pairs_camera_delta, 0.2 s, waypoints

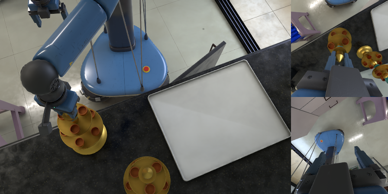R -346 -282 1043, 0 37 93, -100 7 -3, 94. L -223 41 795, 0 37 93, 96 26 -10, 27. Base. Camera 1062, 0 -37 -93

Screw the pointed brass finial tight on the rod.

R: position x=+0 y=+0 z=+0 | L: position x=+0 y=-1 z=-1 rotation rx=+0.0 ry=-0.1 rz=-0.4 grip=+10 | base forward=+0 left=+0 turn_left=+0.0
